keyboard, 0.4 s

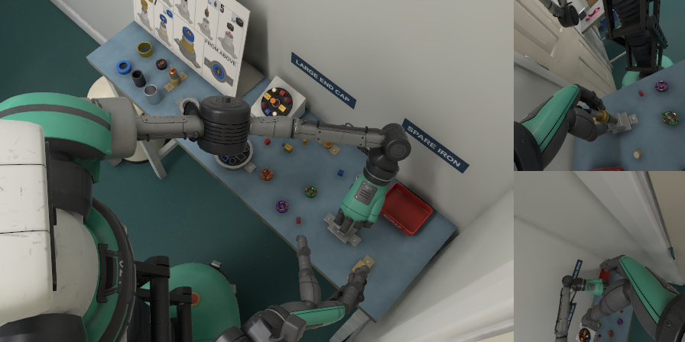R 96 788 203, 24 22 95, 84 44 -32, 96, tips 15 -12 123, 21 106 124, 4 106 125, -13 107 122, -28 104 102. L 170 1059 370, 0 100 0, 54 0 84, 20, tips 14 -28 124, 23 -64 125, 6 -63 125, -10 -40 64, -21 -39 58. Base. Camera 1166, -3 91 41, 100 3 0

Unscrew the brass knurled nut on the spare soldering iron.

L> f1 w1 q38 x16 thumb 0 -4 -1 index 0 1 0 middle 0 2 0 ring 0 0 -4 little 1 -1 -3
